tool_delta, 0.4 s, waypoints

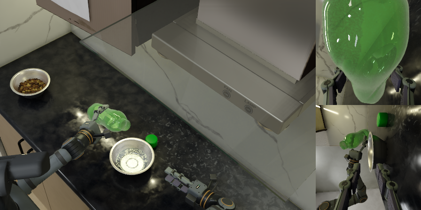R 102 1265 796, -77 10 63, 8 99 -7, 34. L -141 1241 1047, 47 22 86, 32 86 -39, 73. Camera 2211, 3 74 67, 100 -4 0

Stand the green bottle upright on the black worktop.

R500500500500500500500 L506474564478500451494
